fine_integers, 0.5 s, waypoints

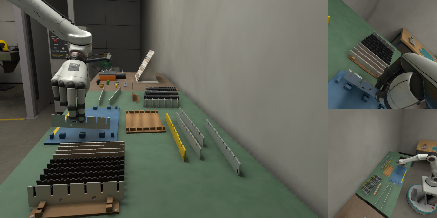R 553 -247 91, -7 -5 -100, -19 -98 7, 0, tips 22 57 176, 33 77 178, 9 77 177, -14 60 79, -31 59 72. Base. Camera 553 -1104 344, 33 91 -26, 94 -34 2
55307,-24706,9119,30657,-2963,-1067,0,2157,5672,17582,3326,7689,17764,906,7691,17729,-1405,6028,7931,-3095,5913,7212,0,0,0

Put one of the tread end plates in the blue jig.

55215,-24664,7826,30552,-2824,-1014,0,2276,7139,17085,3171,6939,17479,832,7046,17399,-1426,6066,7894,-3010,5882,7290,0,0,0
